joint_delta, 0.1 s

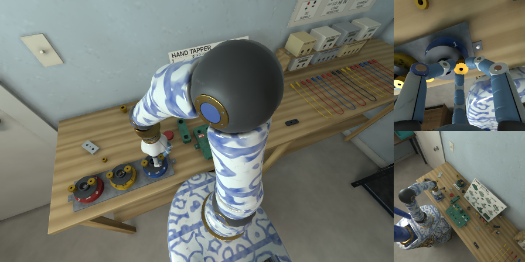R joints -25 6 4 134 -1 40 168, 333 150 79, 1 0 -100, -74 -67 -1, 19, tips 0 -15 144, 18 9 146, -15 9 145. Torso joints 522. Base. Head -22 55. Camera 7 124 675, 53 -21 -82, -37 -93 0

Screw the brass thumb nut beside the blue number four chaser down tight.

R501498501499500503492487i501500500m499500500
